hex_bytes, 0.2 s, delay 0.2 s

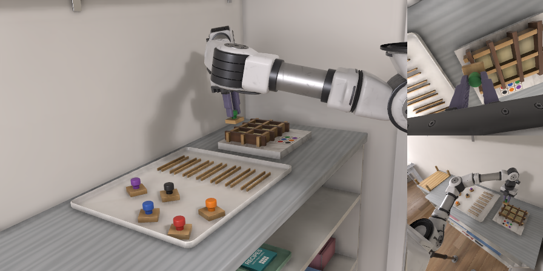R 73 316 1276, 12 99 -1, 70 -8 71, 22. Base. Camera 435, -2 29 96, 100 6 0

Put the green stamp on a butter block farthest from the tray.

823A248677DD7FE75AE09800800800
